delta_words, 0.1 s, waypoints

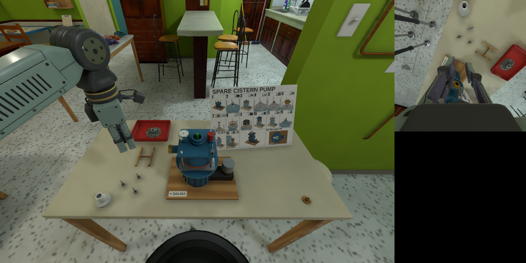R -210 326 307, 1 100 0, -47 1 88, 23. Base. Head 0 43. Camera 595, 0 68 73, 100 0 0

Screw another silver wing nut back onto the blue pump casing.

R left 26 down 23 away 1 ccw 15 B500500500
